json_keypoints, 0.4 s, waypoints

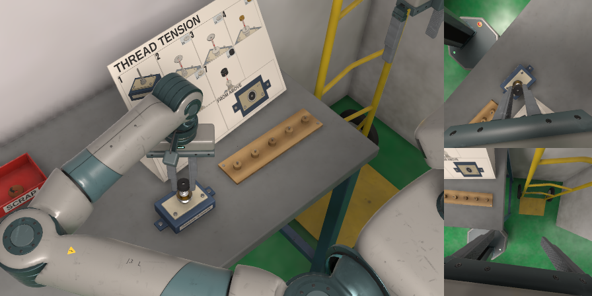R 439 -381 240, 0 0 -100, 0 -100 0, 128. L 502 182 102, 0 0 -100, 57 82 0, 26. Base. Camera -94 526 1097, 49 -37 -79, -59 -81 1
{"right": {"points": [438.8, -380.6, 360.2, 438.7, -306.6, 240.3, 438.5, -454.6, 240.2]}, "left": {"points": [502.1, 181.7, 221.5, 515.1, 201.1, 101.6, 489.0, 163.2, 101.5]}, "base": [0.0, 0.0, 0.000]}

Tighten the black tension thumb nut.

{"right": {"points": [438.7, -380.5, 360.2, 438.7, -306.6, 240.1, 438.6, -454.6, 240.2]}, "left": {"points": [502.4, 181.4, 221.9, 525.0, 214.3, 102.0, 479.5, 149.5, 101.8]}, "base": [0.1, -0.1, 0.000]}
